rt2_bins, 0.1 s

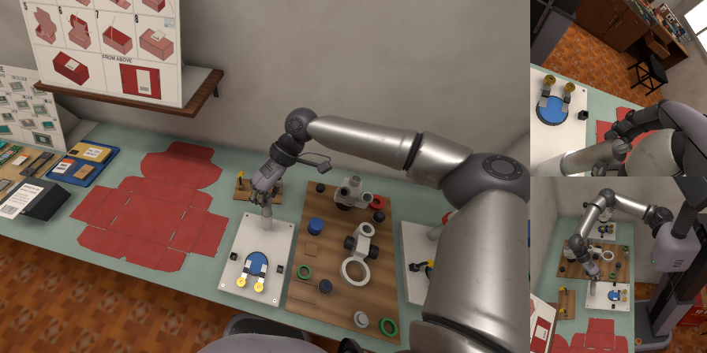R 407 23 201, 0 -1 -100, -66 75 -1, 23, tips 13 21 105, 20 56 106, 5 57 106, -8 34 55. Base. Camera 124 5 682, 59 5 -81, 8 -100 0

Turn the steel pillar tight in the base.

0 128 129 128 128 129 138 237 128 127 128 128 129 127 128 128 128 128 128 128 128 128 128
